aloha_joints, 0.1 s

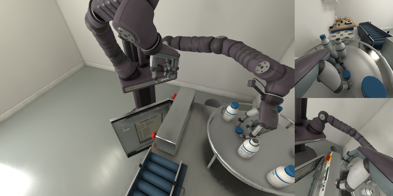R joints -9 34 23 56 7 98 -83, 571 -61 1270, 0 0 -100, -42 91 0, 44, tips 15 12 140, 24 71 141, 6 71 141, -9 32 70, -22 31 63. L joints 34 68 76 58 -56 62 -3, 774 210 1044, -19 -38 -91, -90 44 0, 20, tips 15 -16 140, 15 -68 141, 7 -35 80, -9 -32 71, -22 -32 62. Torso joints 588. Camera 968 -219 1574, -70 16 -69, 31 95 -10
[0.596, 1.195, 1.325, 1.004, -0.978, 1.088, -0.061, 0.18, 0.015, -0.016, 0.140, 0.015, -0.068, 0.141, 0.007, -0.035, 0.080, -0.009, -0.032, 0.071, -0.022, -0.032, 0.062, -0.153, 0.597, 0.403, 0.978, 0.117, 1.715, -1.445, 0.39, 0.015, 0.012, 0.140, 0.024, 0.071, 0.141, 0.006, 0.071, 0.141, -0.009, 0.032, 0.070, -0.022, 0.031, 0.063, 0.588]

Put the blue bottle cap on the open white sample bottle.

[0.595, 1.195, 1.324, 1.000, -0.977, 1.090, -0.064, 0.18, 0.015, -0.016, 0.139, 0.015, -0.068, 0.141, 0.007, -0.035, 0.080, -0.009, -0.032, 0.070, -0.022, -0.032, 0.062, -0.153, 0.597, 0.403, 0.978, 0.117, 1.715, -1.445, 0.39, 0.015, 0.012, 0.140, 0.024, 0.071, 0.141, 0.006, 0.072, 0.141, -0.009, 0.032, 0.070, -0.022, 0.031, 0.063, 0.588]
